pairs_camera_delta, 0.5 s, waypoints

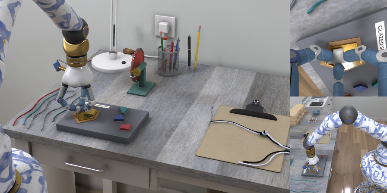R -197 38 1456, -1 89 45, 94 -15 31, 18, tips 0 -19 133, 15 9 132, -14 7 132. Base. Camera 1483, 1 -89 -45

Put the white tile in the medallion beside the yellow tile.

position x=+3 y=+7 z=+2 grip=-15 thumb thumb_x=+0 thumb_y=+2 thumb_z=-1 index index_x=-2 index_y=-3 index_z=-2 middle middle_x=+1 middle_y=-2 middle_z=-1 | base forward=+0 left=+0 turn_left=+0.0
